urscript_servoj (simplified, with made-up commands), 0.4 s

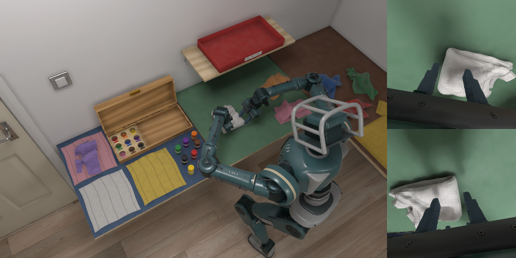R joints 83 41 -86 110 82 -71 -9, 460 -86 64, 17 29 -94, -97 23 -10, 44. L joints 79 26 -80 89 89 -78 -43, 492 24 60, 0 -32 -95, 97 -24 9, 44. Torso joints 261. Base. Camera -69 864 1570, 38 -39 -84, -70 -72 2
right: servoj([1.4425, 0.7193, -1.5009, 1.9116, 1.4272, -1.2469, -0.1600])
right: rq_move(154)
left: servoj([1.3833, 0.4512, -1.4034, 1.5527, 1.5538, -1.3588, -0.7582])
left: rq_move(152)
set_torso([0.261])
set_base([0.000, 0.000, 0.0000])

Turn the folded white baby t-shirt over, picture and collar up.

right: servoj([1.4132, 0.7094, -1.5259, 1.9218, 1.3554, -1.2231, -0.1332])
left: servoj([1.3526, 0.4571, -1.4211, 1.5772, 1.5006, -1.3153, -0.7452])
set_base([0.000, 0.000, -0.0001])
